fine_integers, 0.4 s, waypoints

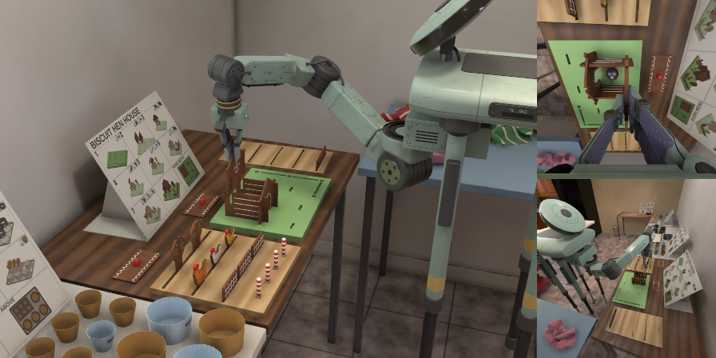R 667 117 196, 1 -17 -98, 100 3 0, 6. Base. Camera 57 1610 926, 29 -85 -45, -95 -33 1
66748,11665,19585,21012,21563,-1821,609,0,0,0

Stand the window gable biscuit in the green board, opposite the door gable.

66739,11643,11300,21017,21583,-1948,795,-5,-6,0
